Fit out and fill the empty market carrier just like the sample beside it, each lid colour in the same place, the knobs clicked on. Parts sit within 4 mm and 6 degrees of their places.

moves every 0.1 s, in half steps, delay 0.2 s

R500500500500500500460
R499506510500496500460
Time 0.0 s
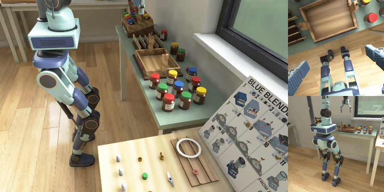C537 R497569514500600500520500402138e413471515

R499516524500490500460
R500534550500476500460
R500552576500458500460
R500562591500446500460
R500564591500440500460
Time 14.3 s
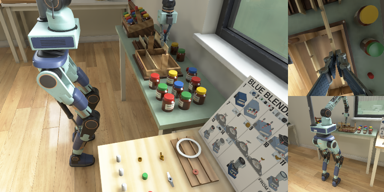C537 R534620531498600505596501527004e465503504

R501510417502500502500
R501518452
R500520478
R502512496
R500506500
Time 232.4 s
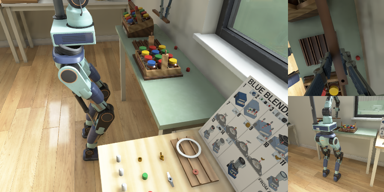C537 R536598591492599509595505531023e469490554

R500500372
R498498378e487482458
R496500376500500500500e487486460
R494500376e489488458
R492500376500502500500
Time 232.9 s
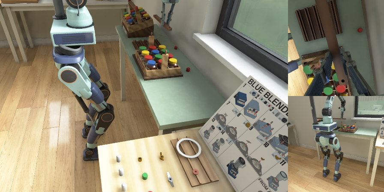C537 R536598560493599509595504530023e465484541

R490500376
R488500378
R486500380498502498500
R486500390
R489498410
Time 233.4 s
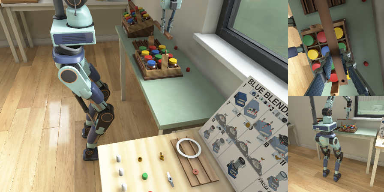C537 R533598523494599510596503529023e463483529

R494500438
R497500464500500500500
R499500484
hold
R500500500
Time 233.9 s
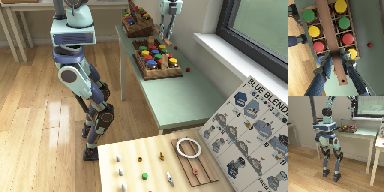C537 R532598508494599510596503528023e463483524

hold
R498500500
R490504496
R482510495
R484520495
R492528498
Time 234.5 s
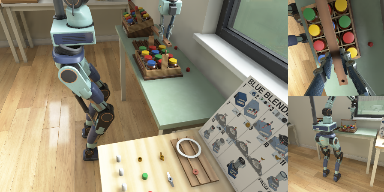C537 R530599507495599509596503528023e462483524

R498526500500500502500
R498520500
R500518500
R500522500
R500522500
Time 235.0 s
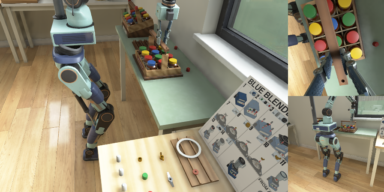C537 R529605507494599509596503528023e465485523

R500518500
R500510500
hold
hold
R500502500500500500519
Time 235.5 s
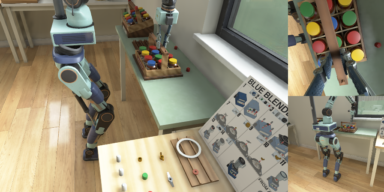C537 R529609507494599510596503528023e467486522

hold
hold
hold
hold
hold
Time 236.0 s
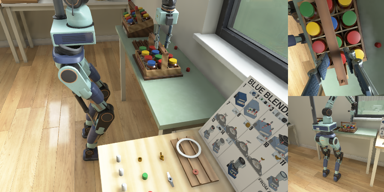C537 R529610507494599510596503528042e467486522

R500490500
R500472500500502500500
R512456502500508500500
R534446501502516500500
R566458502506526500500e526518503
R600482501510536500500
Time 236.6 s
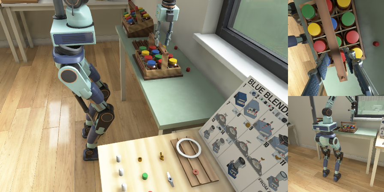C537 R532601507495599510597503522042e465484523

R618514502512546500500
R622538500512552498500
R608562500512554496500
R590584501512554494500
R566596500510546494500
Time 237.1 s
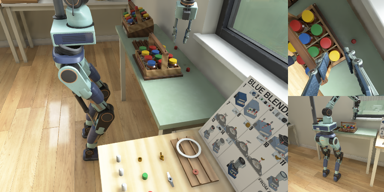C537 R561606508502598521598503481042e483501520

R540596499508536494500
R520580499504526494500
R508554498502516494500
R502532500500508496500
R500512500500504498500
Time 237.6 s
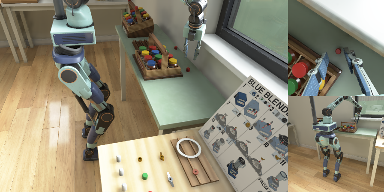C537 R571627508512596525588501453042e491514516

hold
hold
hold
R500516500
R500534502
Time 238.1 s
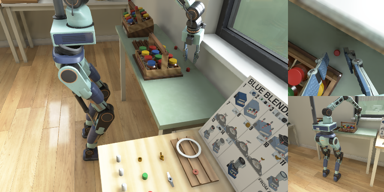C537 R571629508513596525587501451042e492514516

R500552502e516528501
R500558500
R500550500
R502532498
R500516500
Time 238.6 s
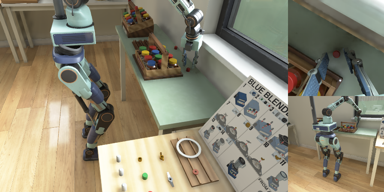C537 R571640508513596525587501451042e495521515

hold
hold
hold
R500500500500500500467
hold
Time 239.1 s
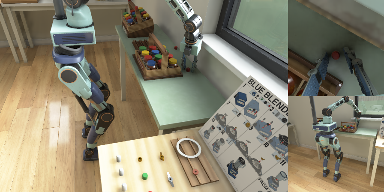C537 R571643508513596525587501451042e496522515

hold
hold
hold
hold
hold
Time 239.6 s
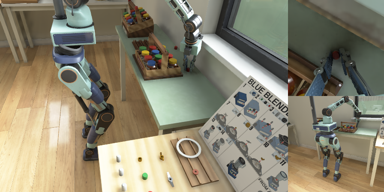C537 R571643508513596525587501451021e496522515

hold
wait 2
R500496500
R500480500
R500458500
R496424498
